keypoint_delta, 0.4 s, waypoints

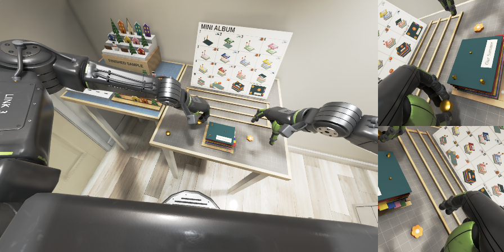R 284 452 279, 0 100 -1, -32 1 95, 92, tips 15 -7 125, 24 101 126, 7 100 125, -10 40 66, -21 39 59. L 40 473 338, 0 100 0, -87 0 -50, 13, tips 15 -33 124, 24 -63 125, 6 -60 124, -10 -43 56, -22 -42 51. Base. Head 5 57. Camera 546, 0 84 55, 100 0 0

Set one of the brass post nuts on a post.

R502500500500500501499500501t500500500i500499500m500500500r500500500l500500499 L535474453515501503485501498t501491497i499506498m500503499r499499500l500500500 B500500500
